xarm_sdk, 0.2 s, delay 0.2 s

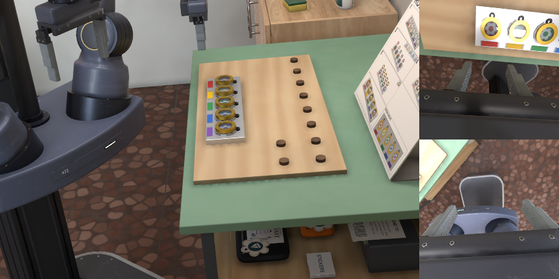R 335 -101 1134, 0 0 -100, 0 -100 0, 110. L 163 440 954, 0 0 -100, 62 -78 0, 58. Camera 1263 -812 1583, -58 65 -49, 78 62 -9
right.set_servo_cartesian([334.7, -101.1, 1133.9, 179.9, 0.0, 0.0])
right.set_gripper_position(850)
left.set_servo_cartesian([162.5, 439.7, 954.2, -179.9, 0.0, 38.4])
left.set_gripper_position(447)

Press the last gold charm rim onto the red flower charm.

finish()
